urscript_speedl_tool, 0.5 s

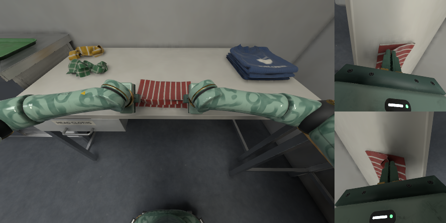R 107 363 374, 0 73 69, 0 69 -73, 2. L -150 362 377, 0 72 69, 1 -69 72, 3. Base. Head 0 50. Camera 1195, 0 77 64, 100 0 0

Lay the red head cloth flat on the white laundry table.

speedl(in_tool([0.000, 0.005, -0.002, -0.01, 0.00, 0.00]), a=5) # right
rq_move(185) # right
speedl(in_tool([0.001, -0.005, 0.000, 0.02, -0.01, -0.01]), a=5) # left
rq_move(185) # left
set_base([0.000, 0.000, 0.000])
set_head([0.00, 0.00])
